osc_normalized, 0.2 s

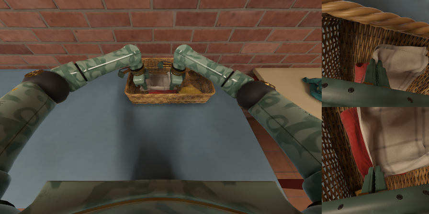R 608 -60 43, 9 15 -98, 100 2 10, 4. L 608 91 44, 10 -14 -99, 100 1 10, 3. Base. Head 0 56. Camera 164 0 496, 56 0 -83, 0 -100 0

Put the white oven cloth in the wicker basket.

[0.003, 0.001, -0.003, 0.000, 0.000, 0.000, 0.77, -0.002, 0.001, -0.004, 0.000, 0.000, 0.000, 0.66, 0.000, 0.000, 0.000, 0.000, 0.000]
